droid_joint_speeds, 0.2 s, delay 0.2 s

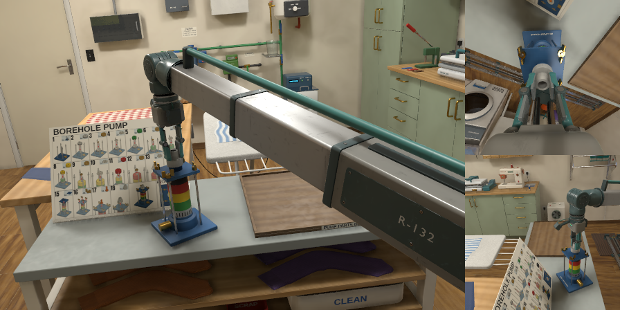R joints -31 100 220 220 0 -100 4, 809 454 230, 0 0 -100, 46 -89 0, 21. Torso joints 664. Camera -205 356 581, 94 -5 -35, -9 -99 -8

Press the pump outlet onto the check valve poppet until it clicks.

[0.00, 0.05, 0.001, 0.001, 0.00, -0.04, 0.00, 0.83, 0.001]
